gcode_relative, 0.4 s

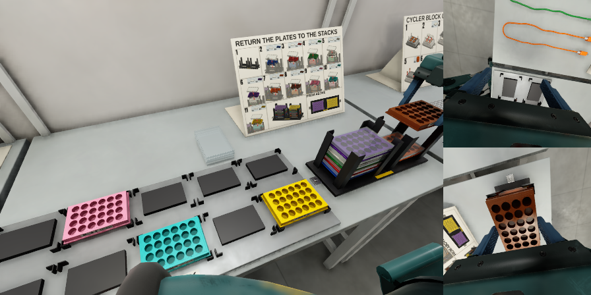R 374 -639 153, 0 1 -100, -100 -5 0, 80. L 290 436 164, -2 1 -100, 100 0 -2, 104. Base. Head -18 43. Camera 108 -26 438, 70 -23 -68, -31 -95 0

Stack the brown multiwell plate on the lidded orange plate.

T1 G91 G1 X0.1 Y-0.1 Z-11.3 A0.0 B0.0 C0.0 S69.9
